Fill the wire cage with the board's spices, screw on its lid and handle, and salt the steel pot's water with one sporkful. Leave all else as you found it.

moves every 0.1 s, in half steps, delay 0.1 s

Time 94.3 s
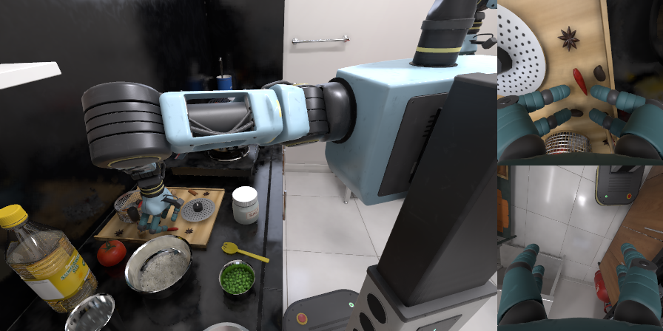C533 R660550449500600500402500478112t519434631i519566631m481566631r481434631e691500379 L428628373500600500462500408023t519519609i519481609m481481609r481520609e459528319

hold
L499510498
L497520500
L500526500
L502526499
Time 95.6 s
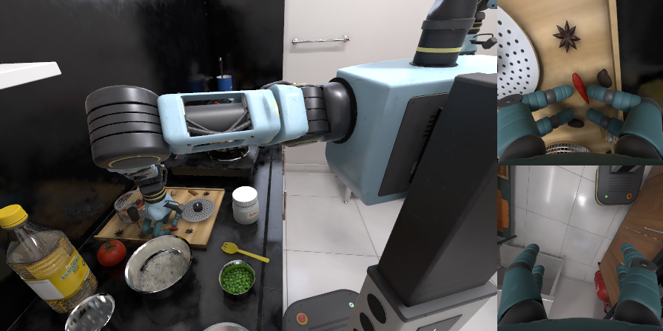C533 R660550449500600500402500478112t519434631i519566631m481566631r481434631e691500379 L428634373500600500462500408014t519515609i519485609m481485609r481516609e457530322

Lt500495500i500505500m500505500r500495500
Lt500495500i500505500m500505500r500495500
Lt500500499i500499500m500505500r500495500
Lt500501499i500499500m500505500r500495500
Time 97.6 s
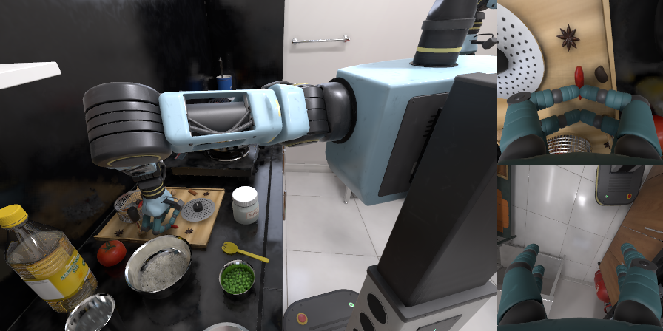C533 R660550449500600500402500478112t519434631i519566631m481566631r481434631e691500379 L428630373500600500462500408000t519507609i519492608m481495607r481506607e458528320

L502476499
L502450499
L502416499e524480465
L500396500
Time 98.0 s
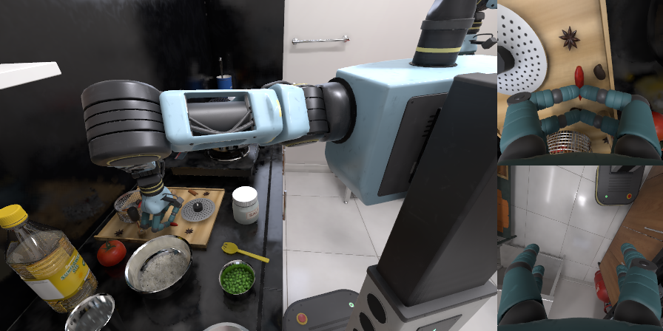C533 R660550449500600500402500478112t519434631i519566631m481566631r481434631e691500379 L428626373500600500462500408000t519507609i519492608m481495607r481506607e459527319

L491384504
L479384516
L455402533500502500500
L431426551
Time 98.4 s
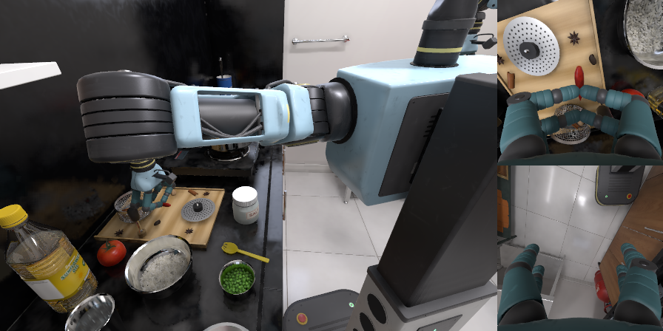C533 R660550449500600500402500478112t519434631i519566631m481566631r481434631e691500379 L427606374499600500462500408000t519507609i519492608m481495607r481506607e463523313

L413458567500504500500
L403482575
L400496577500504500500
L403506575
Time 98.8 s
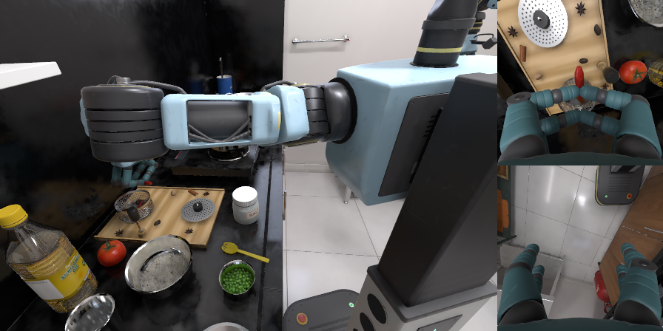C533 R660550449500600500402500478112t519434631i519566631m481566631r481434631e691500379 L412596385500600500460500408000t519507609i519492608m481495607r481506607e456528324

L419522565
L437540552
L460558533
L478568517500502503500
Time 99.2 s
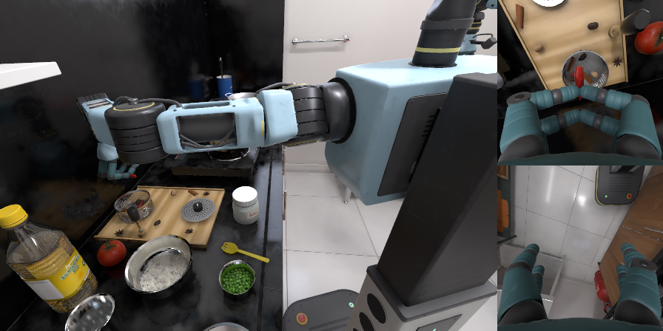C533 R660550449500600500402500478112t519434631i519566631m481566631r481434631e691500379 L396600397501600500459501409000t519507609i519492608m481495607r481506607e450539343

L489574506
L497574502
L500568500
L502556499i500507496m500506496r500494496
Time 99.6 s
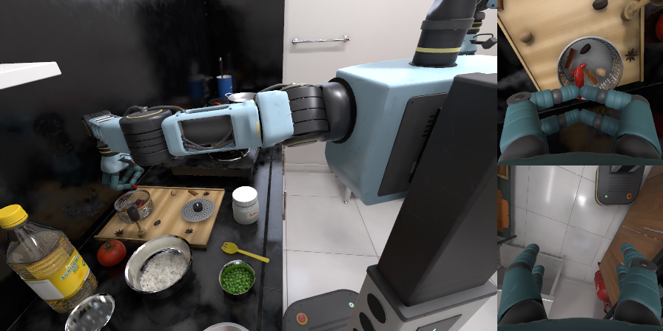C533 R660550449500600500402500478112t519434631i519566631m481566631r481434631e691500379 L393613399501600500458500409000t519507609i519492608m481495607r481506607e450545350

L500534497t500499499i500502499m500502499r500498499
L503514498501500502500t500501500i500499500m500499500r500501500
Lt500504500i500497500m500497500r500503500
L502498499t500506500i500494500m500495500r500505500
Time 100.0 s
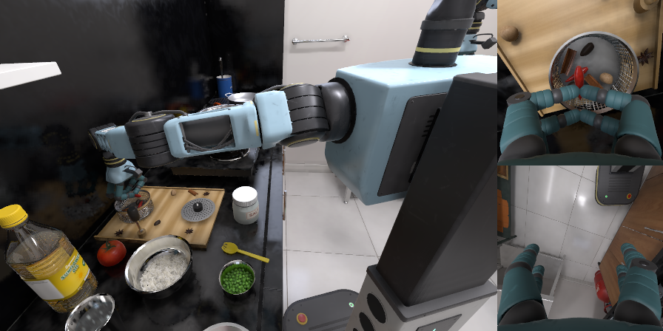C533 R660550449500600500402500478112t519434631i519566631m481566631r481434631e691500379 L393621399500600500458500409000t519507609i519492609m481494608r481507608e450547352

Lt500511500i500491500m500489500r500510500
Li500492500m500490501r500509501
Lr500507501
hold
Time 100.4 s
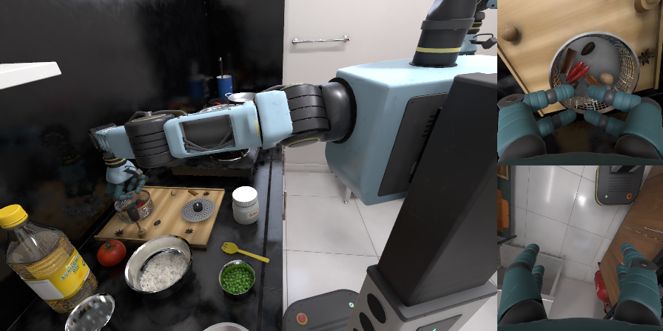C533 R660550449500600500402500478112t519434631i519566631m481566631r481434631e691500379 L393621399500600500458500409016t519517609i519484609m481485608r481515608e450547352

Lm500498500
Lr500501500
Lr500501500
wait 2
L505476496
L511454494501502502500t500506500i500494500m500494500r500506500
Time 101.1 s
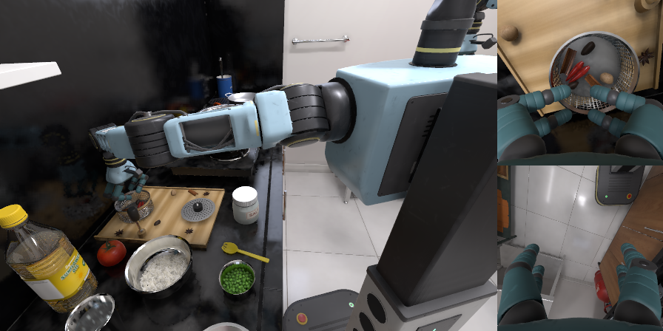C533 R660550449500600500402500478112t519434631i519566631m481566631r481434631e691500379 L393621399500600500458500409021t519519609i519482609m481481609r481518609e450547352

L532434483504510505500t500506501i500494501
L556430468506518505500
L583448453509524508500e520420386
L601472445510528510500
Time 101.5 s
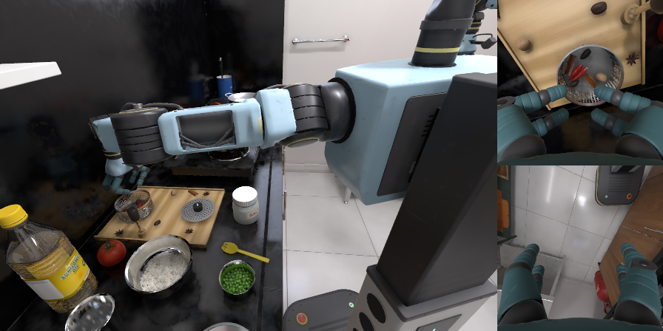C533 R660550449500600500402500478112t519434631i519566631m481566631r481434631e691500379 L397611397497600502453500412031t519524609i519477609m481476609r481523609e450539341

L613492441510532510500i500499500
L615498440510532510500
L615502440510532507500
L615506440510532507500
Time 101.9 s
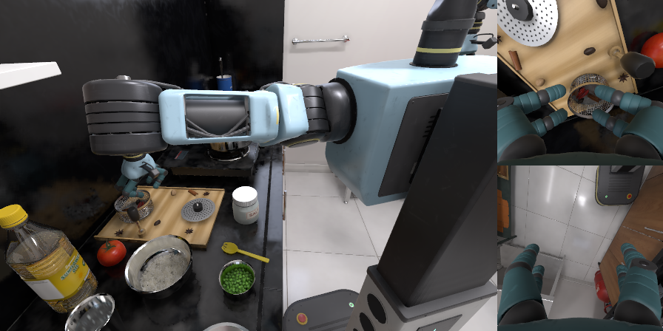C533 R660550449500600500402500478112t519434631i519566631m481566631r481434631e691500379 L416607387490599509438500422033t519525610i519475610m481476609r481524609e458525321

L609524442509532508500e559458436
L601542447509530508500
L580566460508524507500
L557582473505516504500
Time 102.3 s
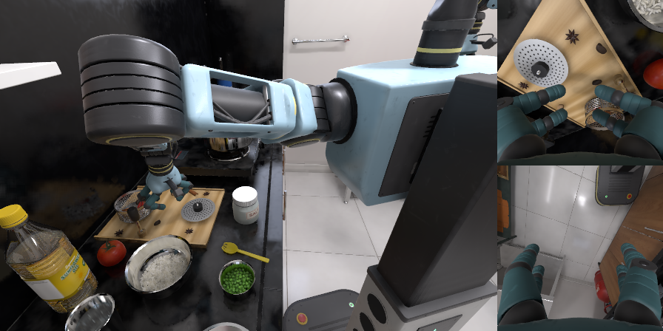C533 R660550449500600500402500478112t519434631i519566631m481566631r481434631e691500379 L436611377485597517423500436033t519525610i519475610m481475609r481524609e469516309

L532580483503510500500
L517564492
L506538495
L500516497500500500500
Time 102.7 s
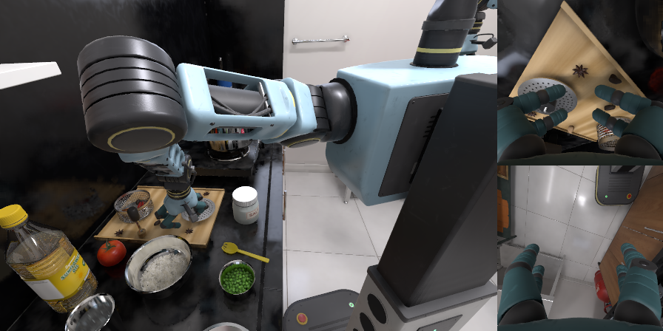C533 R660550449500600500402500478112t519434631i519566631m481566631r481434631e691500379 L443625374485597521419500442033t519525610i519475610m481475609r481524609e467518311

L502502499
hold
hold
L498510501
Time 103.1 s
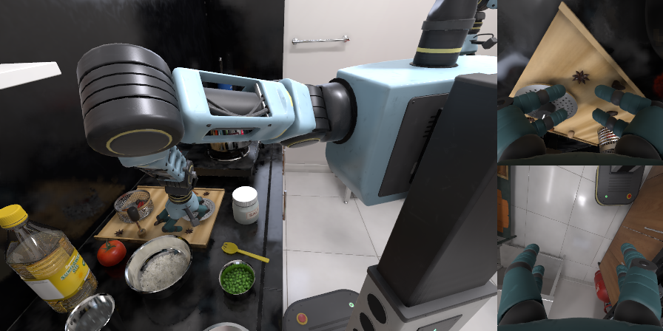C533 R660550449500600500402500478112t519434631i519566631m481566631r481434631e691500379 L444627374485597521419500442033t519525610i519475610m481475609r481524609e466518311

L497520500
L497526500
L497526500
L500518500
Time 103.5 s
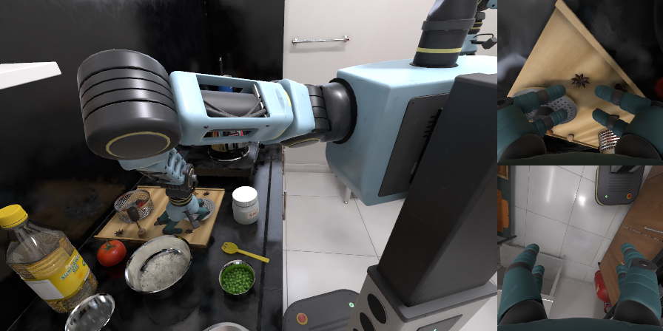C533 R660550449500600500402500478112t519434631i519566631m481566631r481434631e691500379 L443630374485597521419500442033t519525610i519475610m481475609r481524609e465520313

hold
hold
hold
Lt500495500i500505500m500505500r500495500
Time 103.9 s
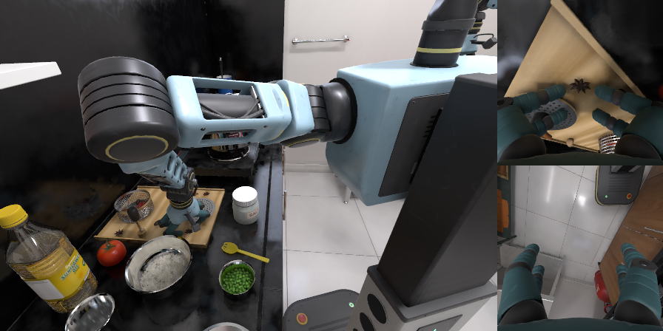C533 R660550449500600500402500478112t519434631i519566631m481566631r481434631e691500379 L443632374485597521418500442033t519525609i519475609m481475609r481524609e463522314

hold
Lt500495500i500505500m500505500r500495500
Lt500495500i500505500m500505500r500495500
Lt500495500i500505500m500505500r500495500
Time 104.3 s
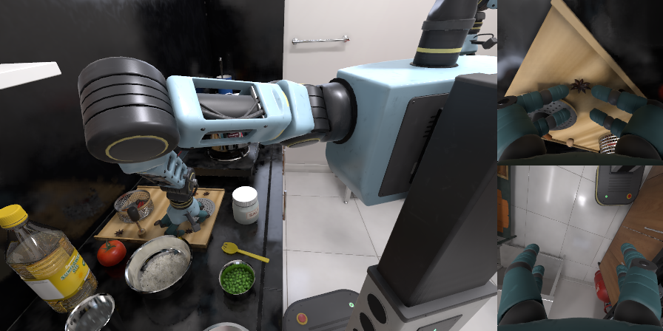C533 R660550449500600500402500478112t519434631i519566631m481566631r481434631e691500379 L443632374485597521418500442024t519520609i519480609m481480609r481520609e463522314

Lt500495500i500505500m500505500r500495500
Lt500499500i500501500m500505500r500495500
Lt500501500i500499500m500505500r500495500
Lm500505500r500495500
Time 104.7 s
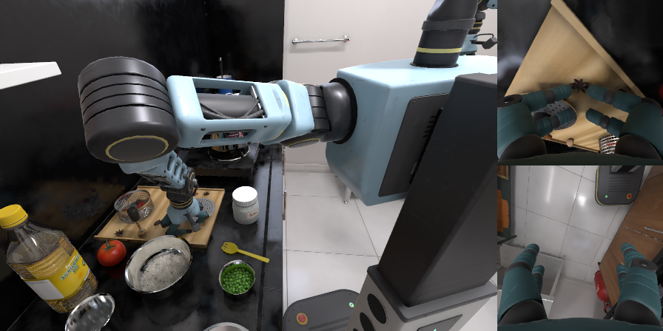C533 R660550449500600500402500478112t519434631i519566631m481566631r481434631e691500379 L443632374485597521419500442017t519516609i519483609m481485609r481515609e464522314

Lm500505500r500495500
Lm500505500r500495500
Lm500505500r500495500
Lm500505500r500495500
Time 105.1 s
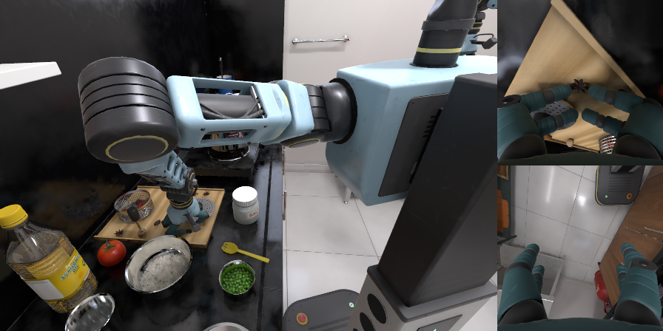C533 R660550449500600500402500478112t519434631i519566631m481566631r481434631e691500379 L443632374485597521419500442018t519517609i519482609m481491609r481509609e463522314

Lt500499499i500502499m500501499r500499499
Lt500497498i500504497m500502497r500498497
Lt500498499i500503499m500501498
L499498498t500498499i500503499m500502498r500498498
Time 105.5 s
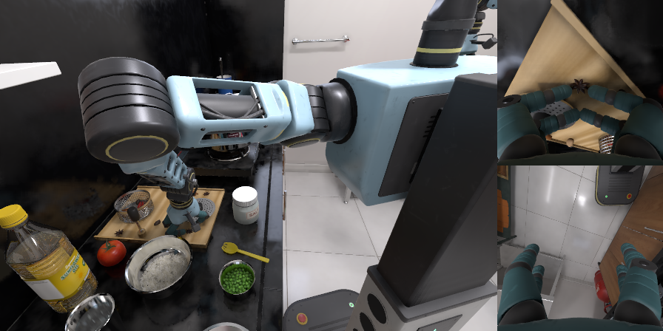C533 R660550449500600500402500478112t519434631i519566631m481566631r481434631e691500379 L443632374485597521419500442017t519516608i519483608m481493609r481507609e463522314

L499492498t500499500
L500486500
L502480499
L502480499t500499500r500498499
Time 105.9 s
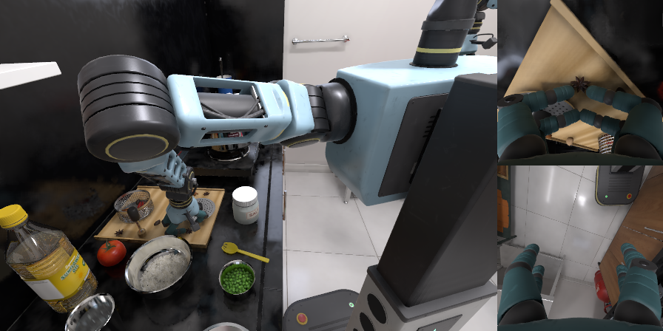C533 R660550449500600500402500478112t519434631i519566631m481566631r481434631e691500379 L443631374485597521419500442013t519515608i519486608m481493608r481506608e464521313

L502486499
hold
Li500502500m500502499
hold
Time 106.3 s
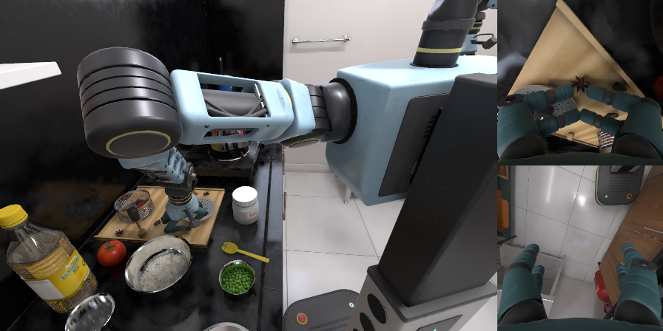C533 R660550449500600500402500478112t519434631i519566631m481566631r481434631e691500379 L443628374485597521419500442013t519514608i519485608m481493608r481506608e465519312

hold
hold
L500476500t500499500
L496450501r500497499
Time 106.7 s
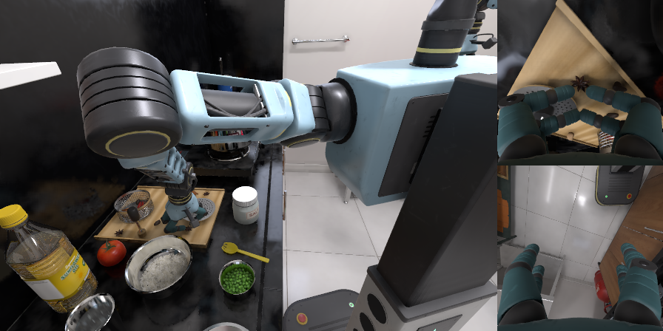C533 R660550449500600500402500478112t519434631i519566631m481566631r481434631e691500379 L443629374485597521419500442012t519514608i519486608m481493608r481506608e465519312

L487422502499502498500e532470476
L473408508496504498500t500498499i500502498m500503498e532474476
L450406517493506498500t500498499i500503498m500504498r500496498e516488488
L428414527491508494500t500498499i500503498m500505497r500495497e494506505
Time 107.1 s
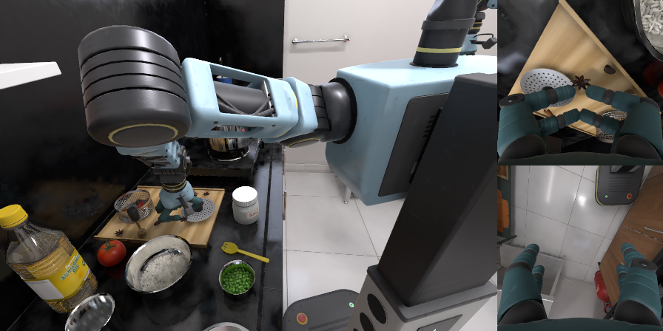C533 R660550449500600500402500478112t519434631i519566631m481566631r481434631e691500379 L441616374486597520418500443010t519513608i519487608m481493608r481506608e470514309

L409434535490512493500t500497499i500504499m500506497
L395456541487514492500i500504498m500507496r500494496
L388478544487514492500t500497499r500493496
L385492543485512494500i500503499m500508496
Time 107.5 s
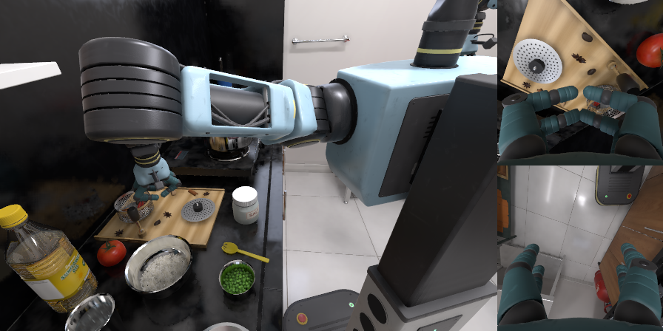C533 R660550449500600500402500478112t519434631i519566631m481566631r481434631e691501379 L425603380491599514414499449004t519511607i519491606m481494608r481506608e466517312

L389506542485512494500t500497503i500502504m500502501r500499501
L424510529t500497502
L467508512494504499500t500497502i500502503
Lt500500499i500500501m500503498r500497498
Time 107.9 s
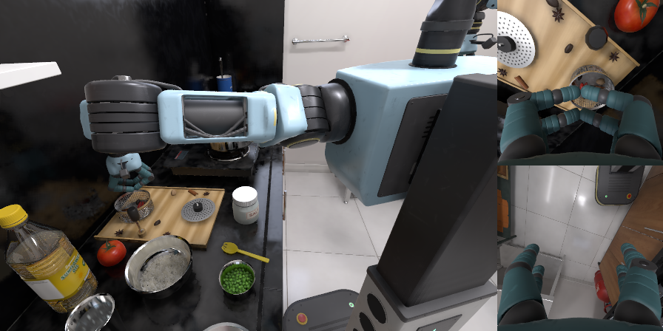C533 R660550449500600500402500478112t519434631i519566631m481566631r481434631e691501379 L406603387498600506411500455000t519508609i519493608m481494610r481506610e455528327

Lt500498498i500503498m500506496r500494496
Lt500499499i500502499m500505497r500495497
Lt500498499i500503498m500505496r500494496
Li500502499m500504497r500496497
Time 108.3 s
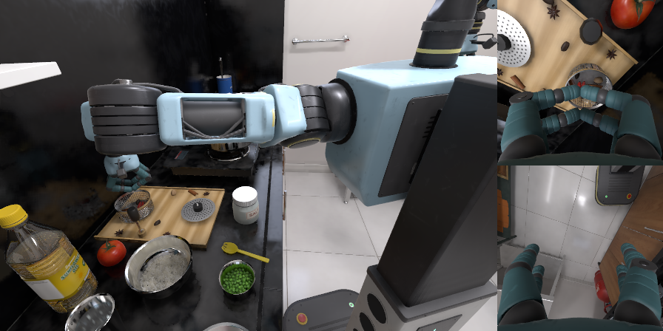C533 R660550449500600500402500478112t519434631i519566631m481566631r481434631e691500379 L405604387497600505410499456000t519507608i519494608m481494610r481506610e455528328

Lm500503497
Lr500497497
L504500502500504500500t500499499i500501499m500502497r500498497
L515508516500516500500t500505500i500495500m500496498r500504498
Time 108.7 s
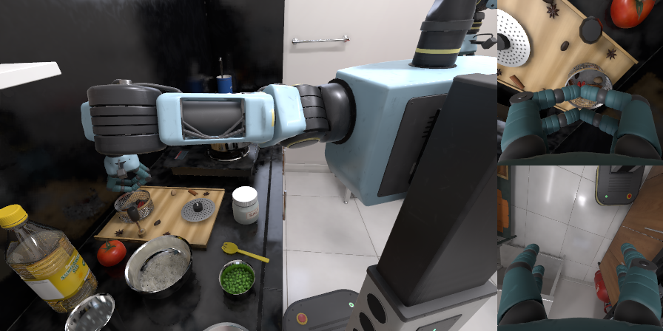C533 R660550449500600500402500478112t519434631i519566631m481566631r481434631e691500379 L405604387497600505410499456000t519507609i519494608m481494610r481506610e455528328

L525520534497532500500t500511501i500487501m500486500r500514500
L539534556494550499500t500512500i500484501m500481500r500518500
L547544570494566499500t500512500i500487500m500485500
L553552578494574499500t500508500i500492500
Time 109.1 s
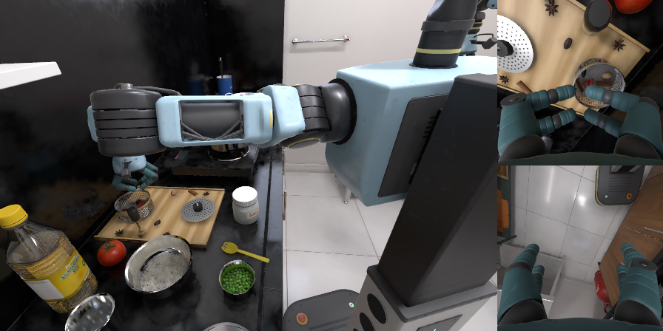C533 R660550449500600500402500478112t519434631i519566631m481566631r481434631e691500379 L409607393498600504404499472015t519516609i519484609m481484609r481516610e453531331

L552558576494574499500
L544568562496560498500m500499500
L533574545497544500500
L520568523500526500500m500501500r500499500
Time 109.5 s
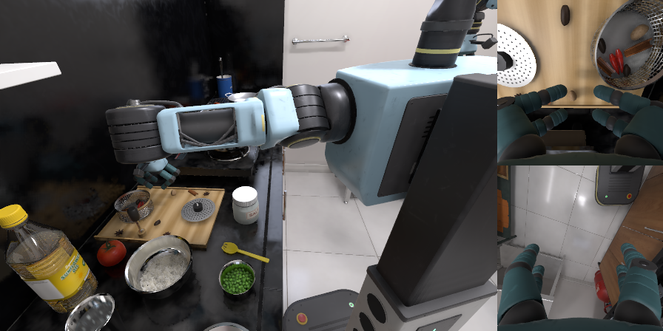C533 R660550449500600500402500478112t519434631i519566631m481566631r481434631e691500379 L418618407500600500401500517030t519523609i519477609m481475609r481525609e450540341

L510550510
L504526502
L502510499
hold
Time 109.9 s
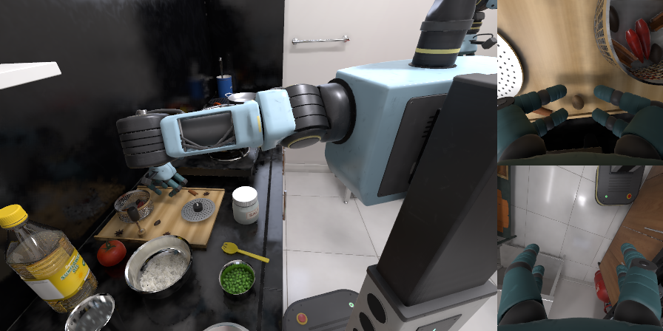C533 R660550449500600500402500478112t519434631i519566631m481566631r481434631e691501379 L420628410500600500404500528031t519524609i519477609m481476609r481524609e450545346

hold
hold
L502510496t500499500i500501500m500501500r500499500
L502520493
L504526495
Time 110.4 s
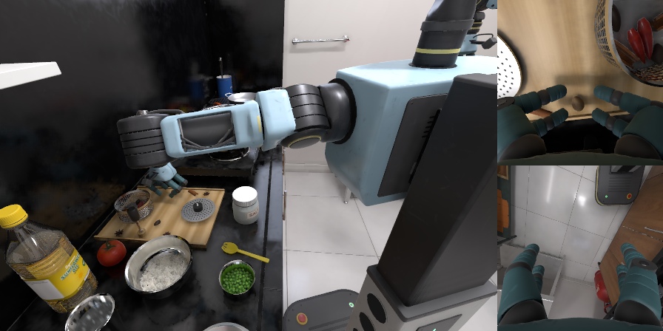C533 R660550449500600500402500478112t519434631i519566631m481566631r481434631e691500379 L420629410500600500404500528031t519524609i519477609m481476609r481524609e450545346

L504526495
hold
L502506499
hold
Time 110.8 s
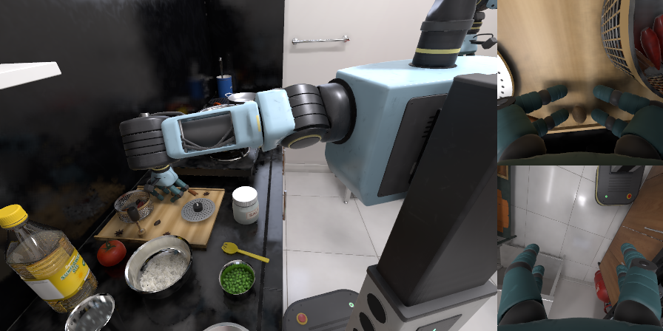C533 R660550449500600500402500478112t519434631i519566631m481566631r481434631e691500379 L421634409500600500404500528029t519523609i519477609m481477609r481523609e450546346

Lt500495500i500505500m500505500r500495500
hold
Lt500495500i500505500m500505500r500495500
Lt500495500i500505500m500505500r500495500
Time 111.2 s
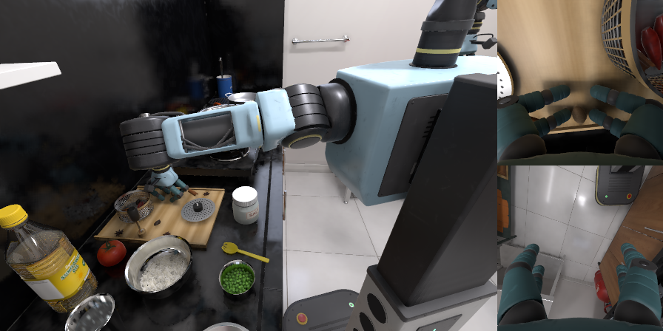C533 R660550449500600500402500478112t519434631i519566631m481566631r481434631e691500379 L421634410500600500404500528021t519518609i519481609m481481609r481519609e450546347

L500500497t500495500i500505500m500505500r500495500
Lt500495500i500505500m500505500r500495500
Lt500495500i500505500m500499500r500501500
Lt500495500i500505500m500499500r500501500
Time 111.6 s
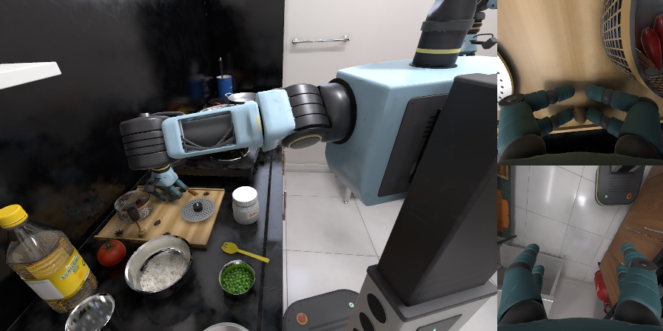C533 R660550449500600500402500478112t519434631i519566631m481566631r481434631e691500379 L421634409500600500404500528010t519513609i519487609m481484609r481516609e450546347

Lt500495500i500505500
Lt500495500i500505500
Lt500495500i500505500
Lt500499500i500501500m500501500r500499500
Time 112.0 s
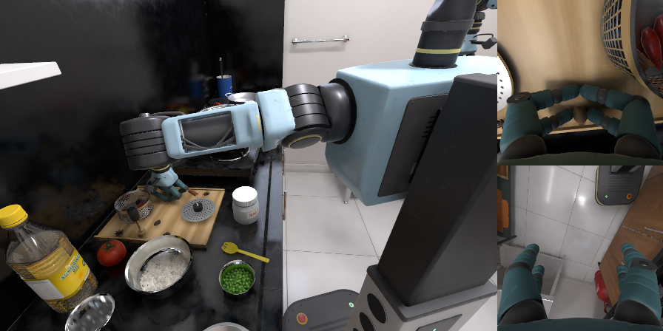C533 R660550449500600500402500478112t519434631i519566631m481566631r481434631e691500379 L421634409500600500404500528000t519507609i519492609m481483609r481517609e450546347

Lt500500498i500502498m500503498r500497498
Lt500499498i500503497m500505498r500495498
hold
L502492499t500498499i500503498
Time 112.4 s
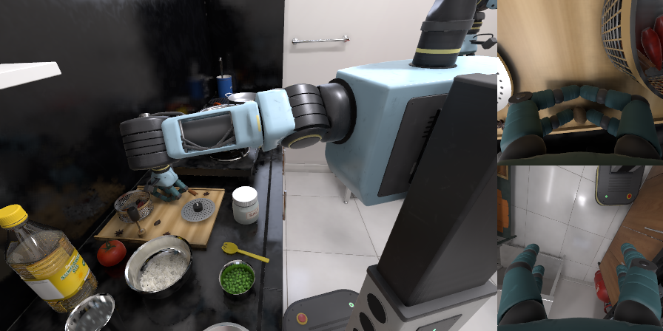C533 R660550449500600500402500478112t519434631i519566631m481566631r481434631e691500379 L421634409500600500404500528000t519506608i519493608m481484608r481515608e450546347

L502484499m500504498r500496498
L502480499
L502480499
L502486499
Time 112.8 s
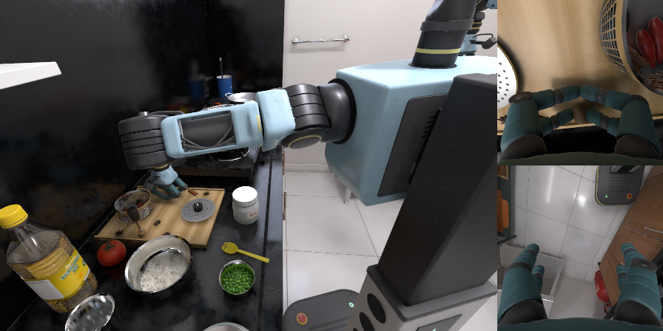C533 R660550449500600500402500478112t519434631i519566631m481566631r481434631e691500379 L421632409500600500404500528000t519506608i519493608m481485609r481515609e450546346

Lt500499500i500501500m500502499r500498499
hold
hold
L498478497
L491456494500502500500
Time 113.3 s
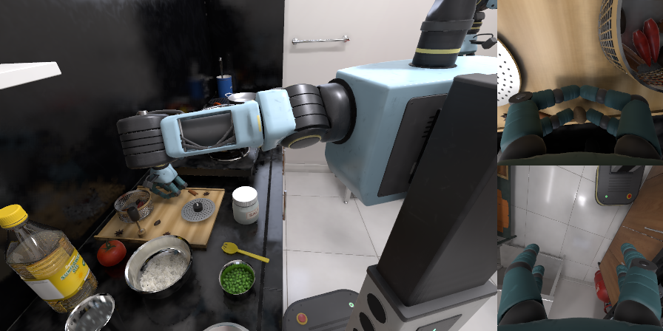C533 R660550449500600500402500478112t519434631i519566631m481566631r481434631e691500379 L421630409500600500404500528000t519506609i519493609m481484609r481516609e450545345

L472436483500508500500
L450432473500516500500
L423450460500524500500
L406474451500528500500
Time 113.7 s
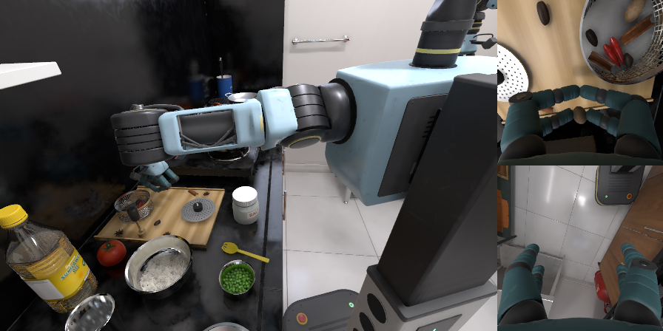C533 R660550449500600500402500478112t519434631i519566631m481566631r481434631e691500379 L414619406500600500406500534000t519506609i519493609m481484609r481516609e450542343

L402492449498530501500
L409504451498528501500
L433518463500520503500
L460528477500512503500i500501499
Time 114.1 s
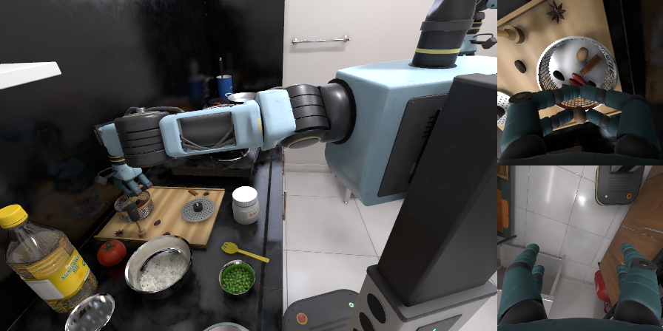C533 R660550449500600500402500478112t519434631i519566631m481566631r481434631e691501379 L397618397501600500414501551000t519506609i519493609m481484609r481516609e450543345

L484522489500506503500t500503500i500498499m500501499r500499499
L496512495t500509501i500492501m500498500r500502500
L500502497t500511500i500488500m500496500r500504500
Lt500510500
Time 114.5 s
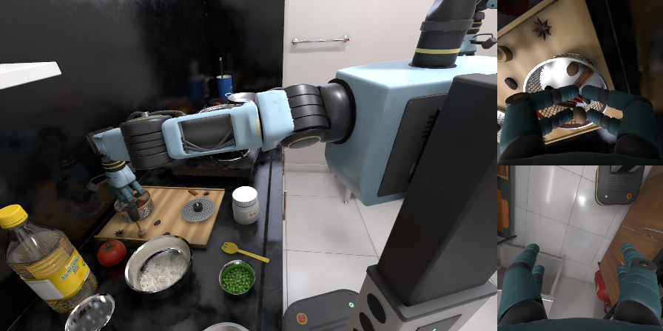C533 R660550449500600500402500478112t519434631i519566631m481566631r481434631e691501379 L393622395500600500416500554006t519511609i519489609m481483609r481517609e450546348

Lt500506500i500493500
Li500497500
hold
hold
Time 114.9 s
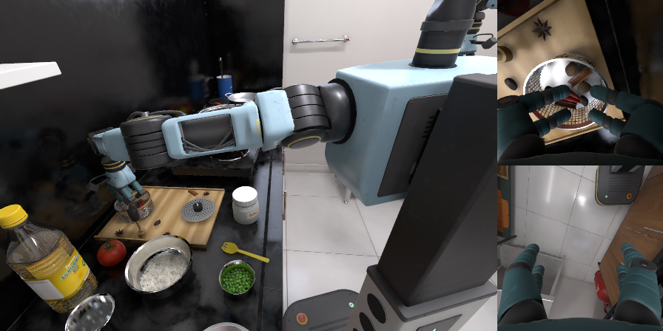C533 R660550449500600500402500478112t519434631i519566631m481566631r481434631e691500379 L393622395500600500416500554022t519519609i519481609m481480609r481519609e450546348

hold
hold
hold
hold
